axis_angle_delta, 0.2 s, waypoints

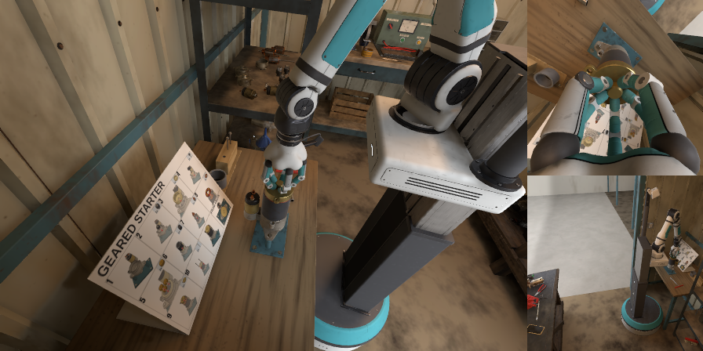R 368 197 1023, 0 -1 -100, 18 98 -1, 22, tips 0 -20 146, 19 -7 146, 11 15 146, -12 15 146, -19 -5 146. Camera 325 665 1498, 14 -70 -70, -96 -27 8

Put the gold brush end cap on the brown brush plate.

position: 0.1 0.0 0.9; gripper: 3.4; thumb: 0.0 -0.6 0.0; index: 0.6 -0.2 0.0; middle: 0.5 0.6 0.0; ring: -0.4 0.6 0.0; little: -0.6 -0.3 0.0
